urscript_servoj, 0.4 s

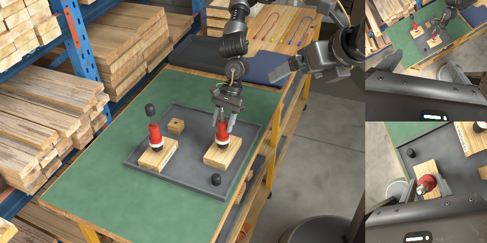R joints 83 46 -115 117 -37 -25 -79, 488 -208 155, 31 33 -89, 73 -68 0, 48. L joints 135 45 -88 143 -53 11 -51, 383 104 560, 36 -58 -73, -93 -28 -24, 110. Torso joints 890. Camera 648 690 982, -2 -75 -66, -99 10 -9
servoj([1.4503, 0.8054, -1.9993, 2.0420, -0.6513, -0.4391, -1.3794]) # right
rq_move(143) # right
servoj([2.3490, 0.7881, -1.5397, 2.5041, -0.9191, 0.1914, -0.8974]) # left
rq_move(0) # left
set_torso([0.890])

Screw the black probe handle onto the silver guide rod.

servoj([1.5837, 0.7895, -1.9873, 2.1129, -0.7752, -0.3856, -1.2117]) # right
rq_move(129) # right
servoj([2.3457, 0.7908, -1.5413, 2.5066, -0.9187, 0.1878, -0.9000]) # left
set_torso([0.891])
